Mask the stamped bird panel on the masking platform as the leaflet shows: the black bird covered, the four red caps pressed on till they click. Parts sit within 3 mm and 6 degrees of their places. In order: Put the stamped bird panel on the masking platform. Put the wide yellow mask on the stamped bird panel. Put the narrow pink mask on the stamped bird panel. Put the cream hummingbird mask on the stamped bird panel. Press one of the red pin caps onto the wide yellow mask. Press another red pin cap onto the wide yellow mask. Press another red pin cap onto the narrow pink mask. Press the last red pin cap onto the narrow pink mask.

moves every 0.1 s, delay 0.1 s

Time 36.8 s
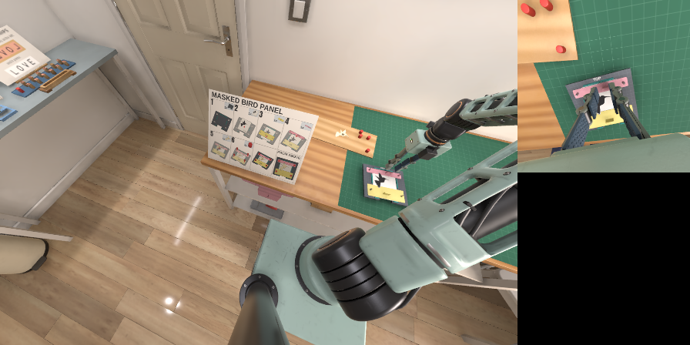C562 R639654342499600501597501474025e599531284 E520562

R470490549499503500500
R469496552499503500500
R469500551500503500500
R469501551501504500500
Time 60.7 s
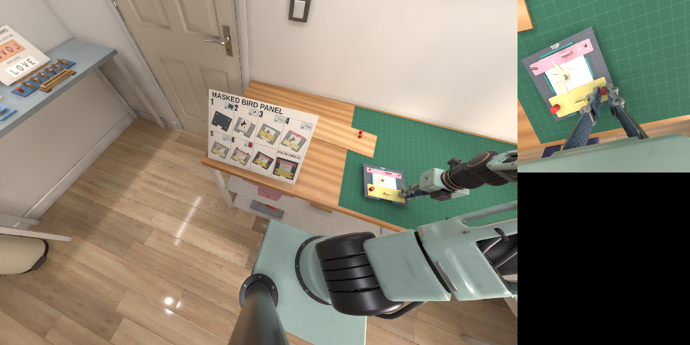C562 R646665310505599513593500464014e604527262 E520562

hold
R500500500500500500510
hold
hold
hold
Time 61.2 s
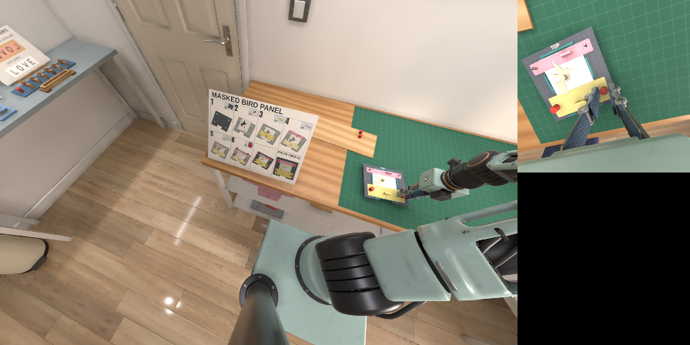C562 R646665310505599513593500464025e604527262 E520562

R500495500
R500486500
R498476507500500500505
R496470519
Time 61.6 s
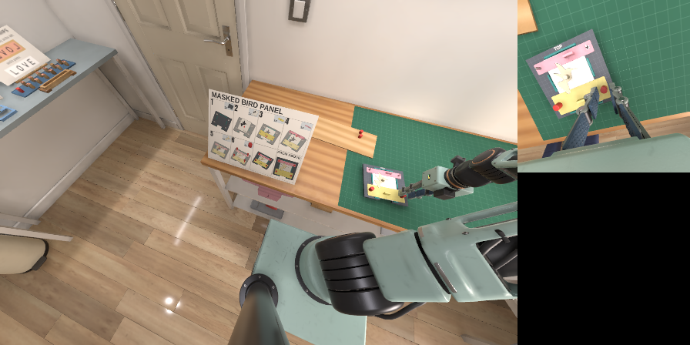C562 R645659312505599513593500464025e601523261 E520562

R493473534500501500500
R489481548500502500500
R486490556
R486496558500502500500
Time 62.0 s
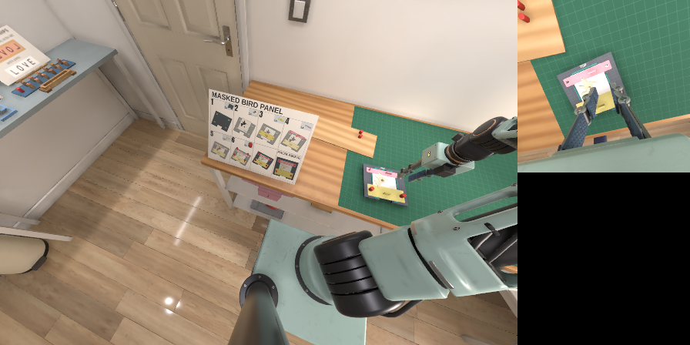C562 R641650330505599513593500462030e596522270 E520562

R486499559500502500500
R486500558500502500500
R486500558500502500500
R486500558501502499500
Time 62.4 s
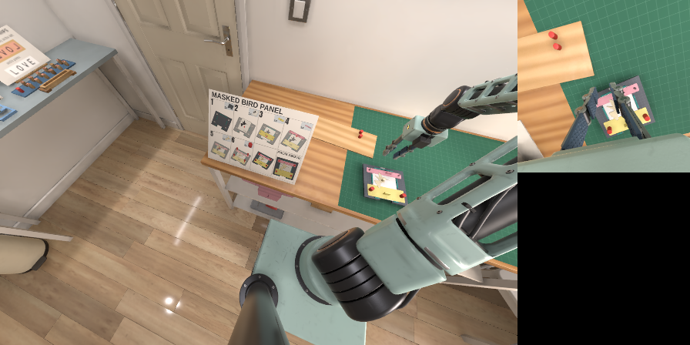C562 R635649356505599512591501459030e594529286 E520562

R486502559501502499500
R487503556
R488506551500501500500
R490510542501502500500
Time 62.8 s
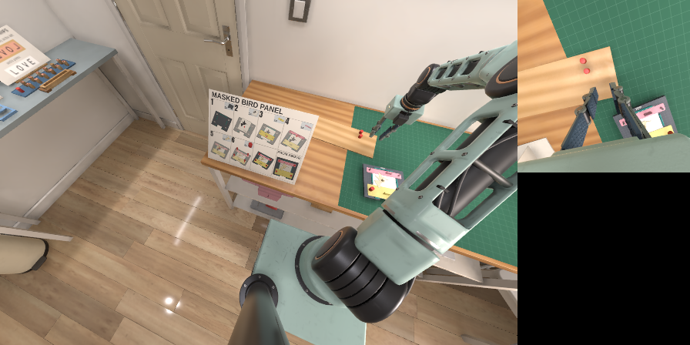C562 R629651380505599512590500457030e592540302 E520562

R492515532
R495519521501500499500
R498519511
R499515504
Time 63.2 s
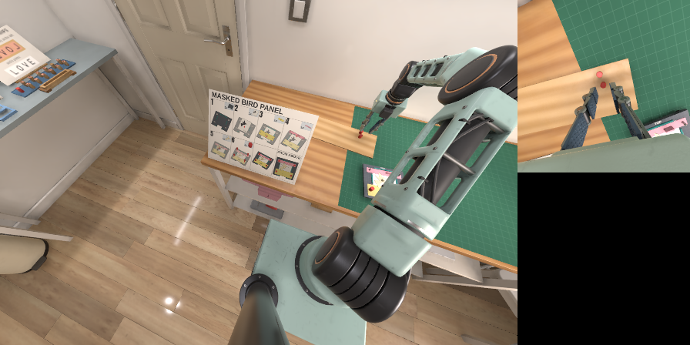C562 R626659391506599512590500456030e590549310 E520562

R500509500
hold
hold
hold
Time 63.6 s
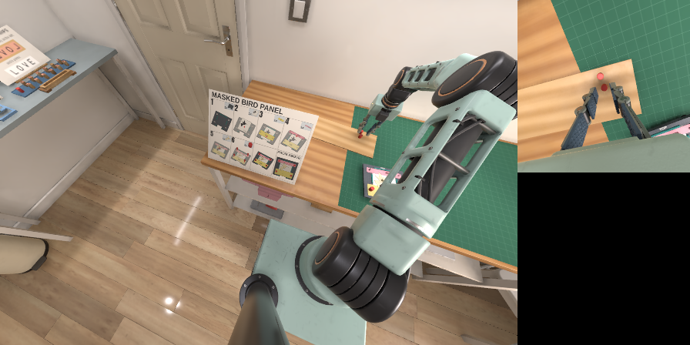C562 R626661391506599513590500456030e591550311 E520562

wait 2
R500509500
R500517500
R500519500
R500514501
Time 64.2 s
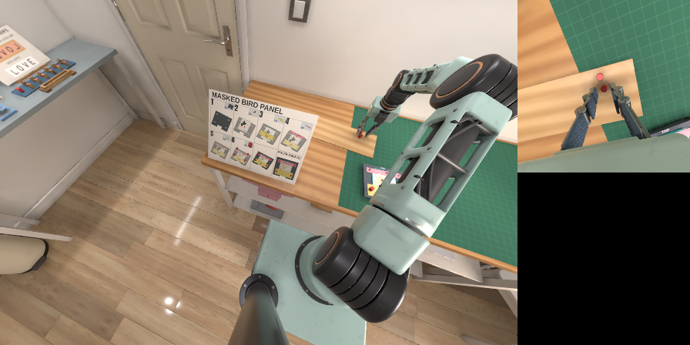C562 R626666391506599512590500456030e591553312 E520562

R500508500
hold
hold
R500499500500500500470
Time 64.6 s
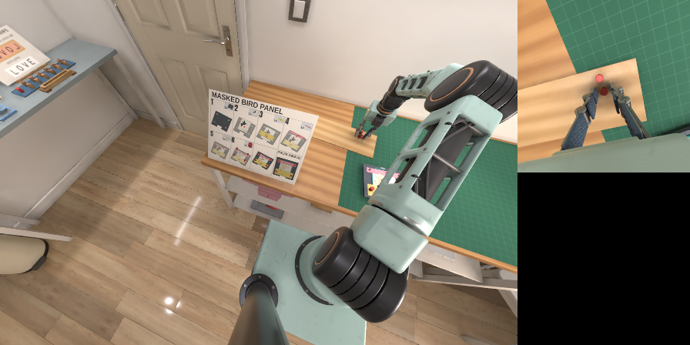C562 R626668391506599513590500456030e591554313 E520562

hold
hold
hold
hold
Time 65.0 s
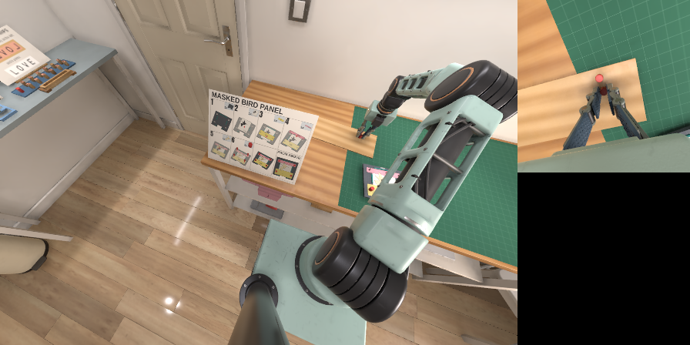C562 R626668391506599513590500456015e591554313 E520562

hold
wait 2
R500490500
R500478497
R499468484
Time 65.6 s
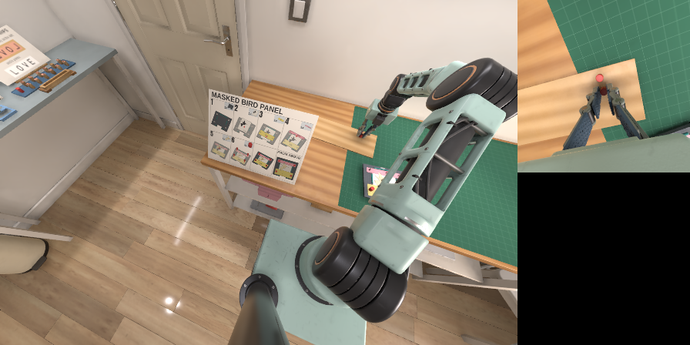C562 R626664390506599513590500456015e591551311 E520562

R498466469500499500500e501460472
R496470452500497500500
R495480441499496501500
R495489437499497501500
